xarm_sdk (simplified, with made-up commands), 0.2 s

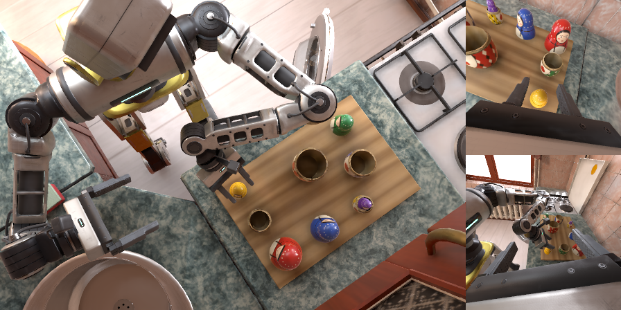R 342 -85 350, -1 93 -37, 93 14 33, 110. L 406 113 101, 72 22 -66, 29 -96 0, 55. Base. Camera 433 79 1065, -12 6 -99, 47 88 0
right.set_servo_cartesian([341.8, -85.1, 350.3, 138.1, -60.4, 136.7])
right.set_gripper_position(850)
left.set_servo_cartesian([405.9, 112.7, 101.5, -179.6, -48.4, 16.3])
left.set_gripper_position(424)
base.move(0.0, 0.0, 0.0)

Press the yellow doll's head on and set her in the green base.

right.set_servo_cartesian([341.7, -84.8, 350.2, 138.0, -60.4, 136.7])
left.set_servo_cartesian([387.2, 104.2, 94.9, -180.0, -48.1, 16.9])
